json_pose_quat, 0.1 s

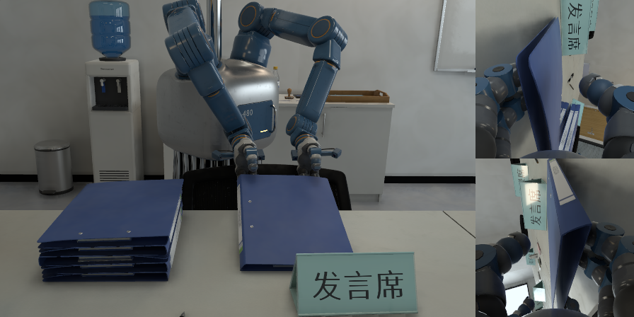R 425 -298 850, 76 -56 -34, -25 23 -94, 45, tips 0 -34 116, 15 32 117, -15 33 118. L 539 -188 852, 67 -66 -34, 24 -24 94, 46, tips 0 35 116, 15 -34 117, -15 -34 117. Camera 1114 -1095 1201, -65 70 -28, 73 68 2
{"right": {"position": [0.425, -0.298, 0.850], "rotation": [0.268, -0.353, 0.738, -0.509], "gripper": 0.045, "thumb": [0.000, -0.034, 0.116], "index": [0.015, 0.032, 0.117], "middle": [-0.015, 0.033, 0.118]}, "left": {"position": [0.539, -0.188, 0.852], "rotation": [0.530, 0.756, 0.314, 0.220], "gripper": 0.046, "thumb": [0.000, 0.035, 0.116], "index": [0.015, -0.034, 0.117], "middle": [-0.015, -0.034, 0.117]}}

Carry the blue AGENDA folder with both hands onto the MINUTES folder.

{"right": {"position": [0.427, -0.300, 0.858], "rotation": [0.279, -0.346, 0.729, -0.520], "thumb": [0.000, -0.035, 0.116], "index": [0.015, 0.033, 0.118]}, "left": {"position": [0.539, -0.190, 0.859], "rotation": [0.542, 0.747, 0.309, 0.228], "gripper": 0.045, "index": [0.015, -0.033, 0.118], "middle": [-0.015, -0.033, 0.118]}}
